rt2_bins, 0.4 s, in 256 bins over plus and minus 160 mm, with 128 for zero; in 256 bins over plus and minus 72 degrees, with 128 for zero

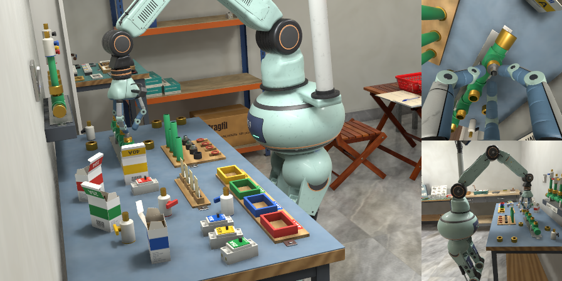R 544 132 120, 0 0 -100, 100 2 0, 22, tips 0 -19 147, 16 10 147, -17 10 147. Base. Camera 714 1767 574, -24 -92 -30, -96 27 -8

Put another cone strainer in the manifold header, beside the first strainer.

0 71 133 146 128 128 128 215 128 128 128 128 128 128 128 128 128 128 128 128
